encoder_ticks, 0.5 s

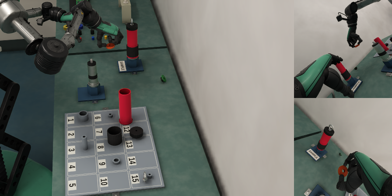R joints -23 63 15 128 28 -78 66, 393 -411 195, 3 -1 -100, 80 -60 3, 17, tips 17 24 106, 17 68 108, 6 44 67, -10 41 60, -22 40 55. L joints 30 -7 -31 62 89 -52 -85, 477 -207 159, 10 -71 -70, -9 70 -71, 96, tips 15 12 123, 21 -106 124, 4 -106 125, -12 -107 122, -28 -104 102. Torso joints 342. Base. Camera -990 -1535 1184, 68 46 -58, 56 -83 0
1783,2759,2222,3507,2368,1156,2800,17,17,24,106,17,68,108,6,44,67,-10,41,60,-22,40,55,2391,1963,1698,2750,3060,1455,1082,96,15,12,123,21,-106,124,4,-106,125,-12,-107,122,-28,-104,102,342,0,0,2048

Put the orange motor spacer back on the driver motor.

1616,2685,2419,3577,2467,1254,2561,15,17,25,105,17,65,107,6,44,67,-10,41,60,-21,40,55,2391,1963,1699,2748,3060,1455,1080,96,15,12,123,21,-106,124,4,-106,125,-12,-107,122,-28,-104,102,342,0,0,2048
